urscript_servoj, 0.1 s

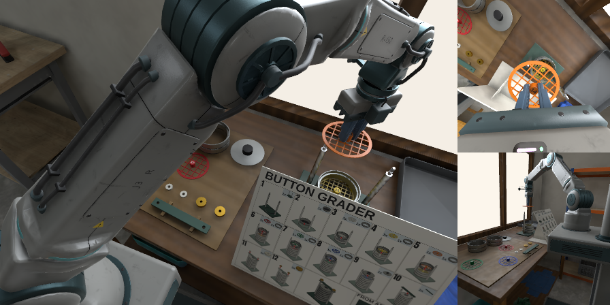R joints 44 42 10 72 -7 67 -71, 544 -381 306, 0 1 -100, 61 -80 -1, 17. Torso joints 588. Base. Camera 59 -264 753, 59 21 -78, 35 -94 2
servoj([0.7734, 0.7369, 0.1790, 1.2569, -0.1247, 1.1640, -1.2407])
rq_move(216)
set_torso([0.588])
set_base([0.000, 0.000, 0.0000])

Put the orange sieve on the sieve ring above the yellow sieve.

servoj([0.7996, 0.8469, 0.1690, 1.1141, -0.1322, 1.1930, -1.2872])
rq_move(255)
set_base([0.000, 0.000, 0.0002])
